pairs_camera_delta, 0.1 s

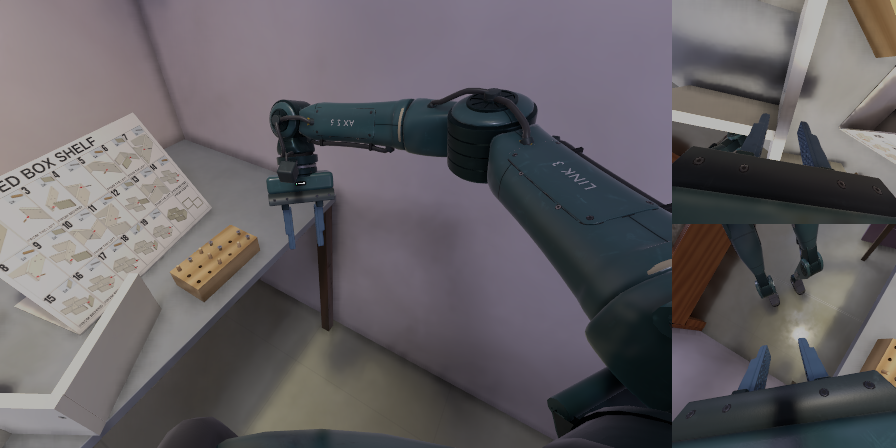R -54 29 572, 8 96 26, -98 11 -14, 40. L -548 223 410, -2 74 67, 1 -67 74, 40. Base. Head -22 42. Camera 578, 0 -74 -67

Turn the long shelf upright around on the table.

R: position x=+0 y=+0 z=+0 | L: position x=+0 y=+27 z=+25 rotation rx=+0.0 ry=-0.1 rz=+0.0 | base forward=+0 left=+0 turn_left=+0.0
